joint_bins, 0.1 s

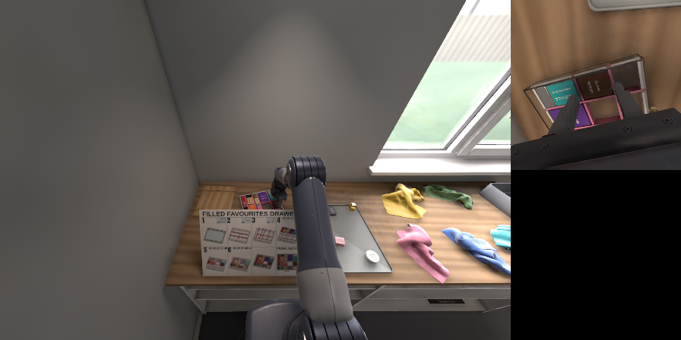R joints -1 68 59 2 47 76, 663 21 63, 11 3 -99, -96 -24 -12, 55. Torso joints 589. Base. Camera 27 153 825, 77 -1 -64, -1 -100 0

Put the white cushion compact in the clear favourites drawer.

131 122 135 128 128 124 127 128 128 128 128
